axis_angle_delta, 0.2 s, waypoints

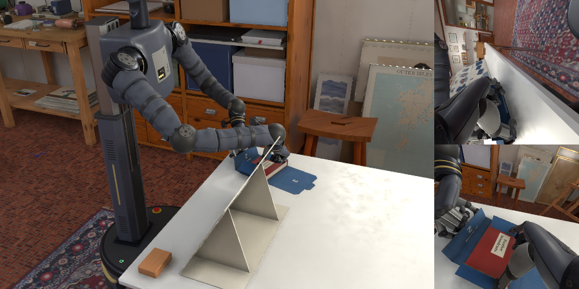R 544 -64 787, -38 5 -92, 38 92 -11, 91, tips 13 -31 114, 16 108 123, 6 43 74, -10 40 66, -22 39 60. L 442 13 754, 62 -24 -74, 37 93 1, 39, tips 15 -10 115, 15 -84 116, 6 -43 74, -10 -40 66, -21 -39 60. Base. Camera 830 -1519 1666, -28 84 -47, 96 29 -4

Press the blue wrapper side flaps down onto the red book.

right position: 0.0 0.0 0.0; rotation: -0.89 0.47 0.00 0.1; gripper: 8.9; thumb: 0.0 0.8 0.4; index: -0.1 -0.1 0.1; middle: 0.0 0.0 0.0; ring: 0.0 0.0 0.0; little: 0.1 0.0 0.0
left position: 0.0 0.0 0.0; gripper: 3.9; thumb: 0.0 0.0 0.0; middle: 0.0 -0.1 0.0; ring: 0.0 0.0 0.0; little: 0.0 0.0 0.1
base: 0.0 0.0 0.0
